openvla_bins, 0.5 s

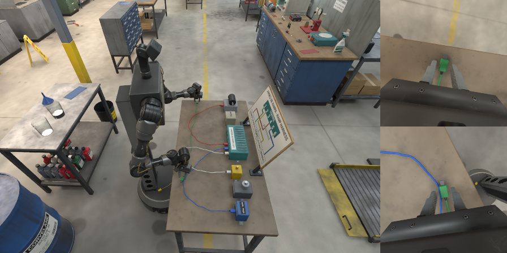R -55 365 1426, -7 86 51, -94 -24 26, 35. L 73 -270 2055, 5 50 87, 99 7 -10, 35. Base. Camera 2163, -2 -70 -71

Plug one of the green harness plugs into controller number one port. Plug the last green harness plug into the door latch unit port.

128 137 136 128 128 128 81 128 136 136 128 128 128 81 128 128 128
